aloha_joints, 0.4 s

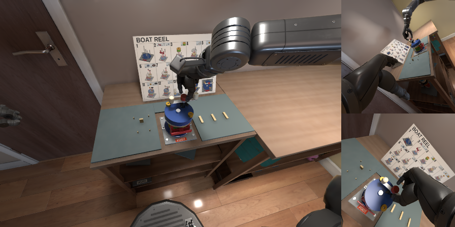R joints 144 47 -119 122 85 -61 64, 474 -151 175, 0 -1 -100, 98 21 0, 19, tips 15 24 124, 15 71 125, 6 43 74, -10 41 65, -22 38 58. L joints 89 100 -72 108 154 -62 -68, 388 345 187, 21 -45 -86, -37 78 -50, 96, tips 15 12 123, 21 -106 124, 4 -106 125, -13 -107 122, -28 -104 102. Torso joints 182. Base. Head -13 40. Camera 155 -18 461, 63 -17 -76, -22 -97 4
[1.555, 1.739, -1.257, 1.893, 2.680, -1.081, -1.190, 1.00, 0.015, 0.012, 0.123, 0.021, -0.106, 0.124, 0.004, -0.106, 0.125, -0.013, -0.107, 0.122, -0.028, -0.104, 0.102, 2.515, 0.824, -2.082, 2.131, 1.476, -1.057, 1.114, 0.19, 0.015, 0.024, 0.124, 0.015, 0.071, 0.125, 0.006, 0.043, 0.074, -0.010, 0.041, 0.065, -0.022, 0.038, 0.058, 0.182, 0.000, 0.000, 0.000, -0.227, 0.697]

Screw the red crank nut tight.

[1.555, 1.739, -1.257, 1.892, 2.680, -1.082, -1.191, 1.00, 0.015, 0.012, 0.123, 0.021, -0.106, 0.124, 0.004, -0.106, 0.125, -0.013, -0.107, 0.122, -0.028, -0.104, 0.102, 2.233, 0.964, -1.811, 1.942, 1.905, -0.988, -0.022, 0.19, 0.015, 0.023, 0.124, 0.015, 0.070, 0.125, 0.006, 0.043, 0.074, -0.010, 0.040, 0.066, -0.021, 0.039, 0.059, 0.182, 0.000, 0.000, 0.000, -0.230, 0.697]
